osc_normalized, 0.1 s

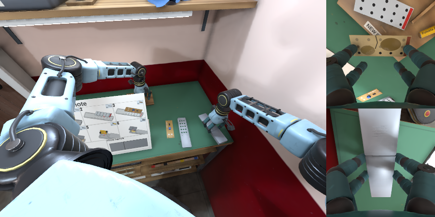R 545 -10 62, 0 0 -100, -79 61 0, 42, tips 18 -29 131, 19 29 131, -19 29 131, -19 -29 131. L 505 428 64, 0 0 -100, 100 -5 0, 79, tips 19 47 131, 19 -48 131, -19 -34 131, -19 34 131. Base. Head 31 50. Camera 120 42 627, 54 33 -77, 52 -85 0

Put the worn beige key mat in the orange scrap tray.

[0.000, 0.000, 0.000, 0.000, 0.000, 0.000, 0.52, 0.000, 0.000, 0.000, 0.000, 0.000, 0.000, 0.000, 0.000, 0.000, 0.000, 0.000, 0.000, -0.024, 0.052, 0.001, -0.001, 0.001, -0.039, -0.14, 0.000, 0.000, 0.000, 0.000, 0.000, 0.000, 0.000, 0.000, 0.000, 0.000, 0.000, 0.000, 0.000, 0.000, 0.000, 0.000, 0.000]
